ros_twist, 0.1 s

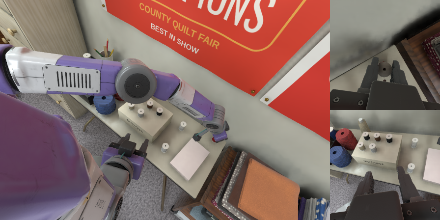R 351 107 210, 32 73 -60, 92 -39 0, 48. L 725 177 45, 50 5 -87, 9 -100 0, 27. Camera 345 -87 667, 20 55 -81, 98 -14 15

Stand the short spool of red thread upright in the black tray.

right_twist: {linear: {x: 0.000, y: 0.000, z: 0.000}, angular: {x: 0.00, y: 0.00, z: 0.00}}
right_gripper: {position: 0.048}
left_twist: {linear: {x: 0.001, y: 0.001, z: 0.020}, angular: {x: 0.00, y: 0.00, z: 0.00}}
left_gripper: {position: 0.023}
